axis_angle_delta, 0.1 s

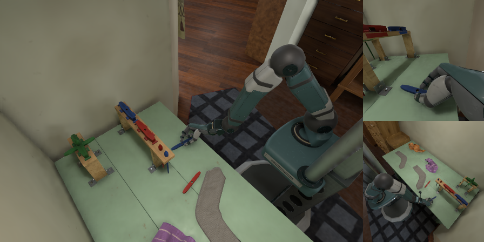R 399 424 12, -2 77 -64, 100 3 0, 6, tips 17 32 124, 16 62 125, 6 43 69. Base. Camera -32 755 854, 50 -37 -78, -59 -81 0

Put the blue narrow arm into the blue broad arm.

position: 0.2 -0.3 -0.1; rotation: -0.93 -0.01 0.37 2.7; gripper: 0.8; thumb: -0.1 -0.1 0.0; index: -0.1 0.0 0.0; middle: 0.0 0.0 0.1
